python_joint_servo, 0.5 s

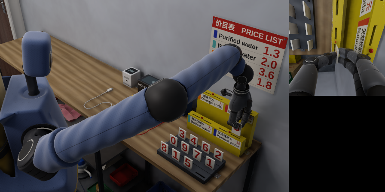R joints 132 24 -124 86 -70 36 115, 877 -145 1011, 12 9 -99, 81 56 15, 0, tips 0 -10 175, 15 11 177, -15 11 177. Torso joints 442. Base. Camera 289 -1149 1884, 15 82 -55, 98 -18 -1
arm.servo_j([2.309, 0.417, -2.167, 1.493, -1.213, 0.625, 2.008])
arm.gripper.move(0.000)
arm.move_thumb(0.000, -0.010, 0.175)
arm.move_index(0.015, 0.011, 0.177)
arm.move_middle(-0.015, 0.011, 0.177)
torso.move(0.442)
base.move(0.000, 0.000, 0.000)

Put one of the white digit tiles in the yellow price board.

arm.servo_j([2.294, 0.401, -2.175, 1.480, -1.227, 0.625, 2.009])
arm.move_thumb(0.000, 0.013, 0.162)
arm.move_index(0.015, -0.006, 0.169)
arm.move_middle(-0.015, -0.008, 0.169)
